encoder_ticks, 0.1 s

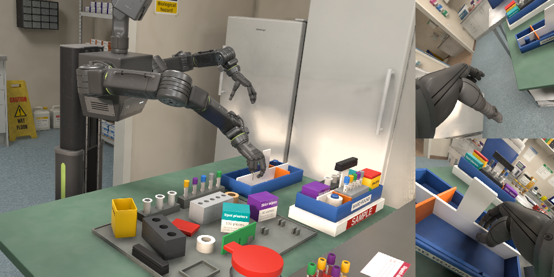R joints 96 11 -121 83 50 -68 120, 626 -37 49, 18 5 -98, 88 -45 14, 14, tips 13 25 104, 20 52 105, 6 52 105, -9 34 49, -19 35 44. L joints 132 87 -117 123 78 -72 38, 456 359 229, 0 0 -100, -100 0 0, 81, tips 13 10 103, 18 -89 104, 3 -90 105, -11 -90 102, -24 -88 86. Torso joints 725. Base. Camera 856 -1456 552, -27 92 -27, 95 31 9
3140,2174,675,2994,2619,1272,3409,14,13,25,104,20,52,105,6,52,105,-9,34,49,-19,35,44,3550,3037,720,3444,2937,1232,2476,81,13,10,103,18,-89,104,3,-90,105,-11,-90,102,-24,-88,86,725,0,0,2048

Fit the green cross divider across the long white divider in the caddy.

3208,2220,680,3047,2667,1266,3375,23,13,21,105,20,57,105,6,57,105,-9,34,52,-18,33,48,3551,3037,721,3444,2937,1231,2476,81,13,10,103,18,-89,104,3,-90,105,-11,-90,102,-24,-88,86,724,0,0,2048
